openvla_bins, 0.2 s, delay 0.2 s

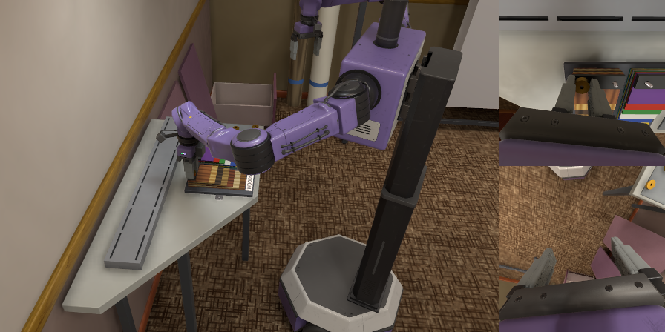R 218 -440 1639, -3 78 62, -91 24 -34, 94. L -187 18 1362, -2 78 63, 25 -60 76, 25. Base. Camera 935, 2 -78 -63

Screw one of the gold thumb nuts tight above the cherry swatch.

128 128 128 128 128 128 255 129 128 128 128 127 130 93 128 128 128
